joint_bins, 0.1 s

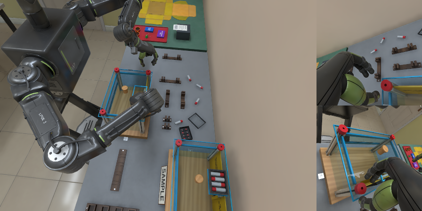R joints 85 50 -82 96 121 -89 -87, 417 -185 237, 10 2 -100, -67 74 -5, 38, tips 15 20 124, 24 73 126, 6 73 125, -10 40 66, -21 39 59. L joints 102 32 -97 127 65 -102 119, 417 109 257, 1 0 -100, -90 -44 0, 38, tips 15 -20 125, 24 -73 125, 7 -73 125, -10 -40 66, -21 -39 60. Torso joints 450. Base. Camera 519 -572 892, -3 55 -83, 100 10 3

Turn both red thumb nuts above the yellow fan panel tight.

128 122 127 122 129 119 117 101 128 128 128 128 128 128 128 128 128 128 128 128 128 128 128 130 121 121 122 132 129 139 100 128 128 128 128 128 128 128 128 128 128 128 128 128 128 128 129 128 128 128
